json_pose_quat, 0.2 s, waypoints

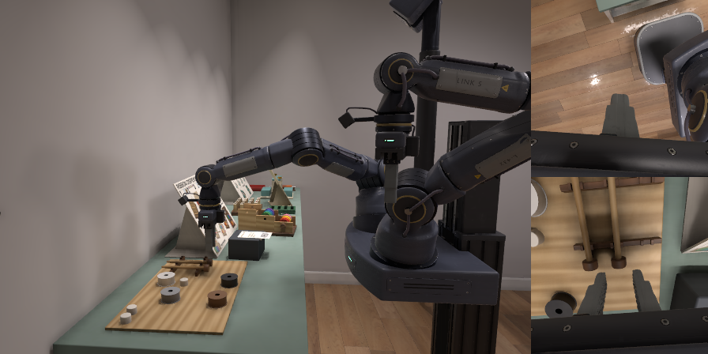R 603 -28 85, 0 0 -100, 2 -100 0, 32. L 152 364 322, 0 0 -100, -34 -94 0, 0. Base. Camera 325 1040 444, 9 -99 -13, -100 -9 0
{"right": {"position": [0.603, -0.028, 0.085], "rotation": [0.001, 1.000, 0.010, -0.001], "gripper": 0.032}, "left": {"position": [0.152, 0.364, 0.322], "rotation": [0.001, 0.985, -0.175, -0.001], "gripper": 0.000}, "base": [0.000, 0.000, 0.000]}

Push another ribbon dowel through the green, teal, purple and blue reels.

{"right": {"position": [0.602, -0.027, 0.058], "rotation": [-0.001, 1.000, 0.006, 0.003]}}
